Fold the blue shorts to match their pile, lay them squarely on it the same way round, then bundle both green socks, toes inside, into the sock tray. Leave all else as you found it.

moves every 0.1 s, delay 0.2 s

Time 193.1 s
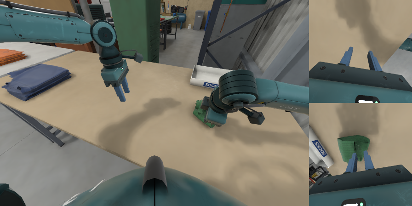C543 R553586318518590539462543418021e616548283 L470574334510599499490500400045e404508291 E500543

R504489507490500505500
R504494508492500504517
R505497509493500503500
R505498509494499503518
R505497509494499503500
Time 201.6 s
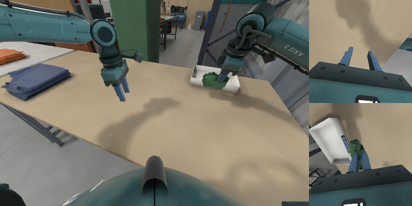C543 R572566352515594531461535415011e614538285 L470574334510599499490500400045e404508291 E500543

hold
hold
hold
hold
hold
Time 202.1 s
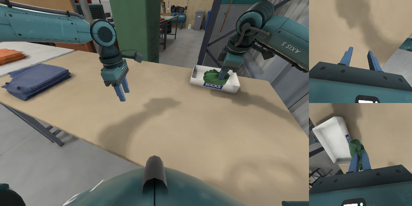C543 R574565356515594532461535415011e613538286 L470574334510599499490500400045e404508291 E500543

hold
hold
hold
hold
hold
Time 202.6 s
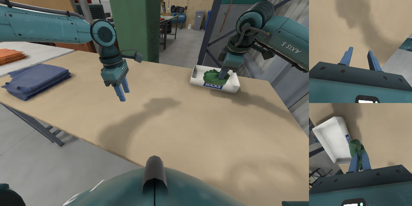C543 R574565356515594532461535415011e613538286 L470574334510599499490500400045e404508291 E500543

hold
R505498512501500500500
R511496523502500500500
R513497528503500499500
R513498527503499499500
R513498527503499499500
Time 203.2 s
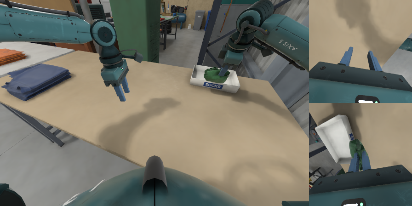C543 R577564362515593533461536415011e612538287 L470574334510599499490500400045e405508291 E500543

R513499528
R513500528502499499500
R514501528503499499500
R514503527503499499500
R514504527503499499500
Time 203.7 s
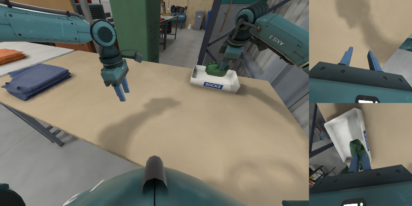C543 R584563377516592536463540416011e607537292 L470574334510599499490500400045e405508291 E500543

R513505526
R512506526503500499500
R512509526
R512513526503499499500
R510517523503499499500
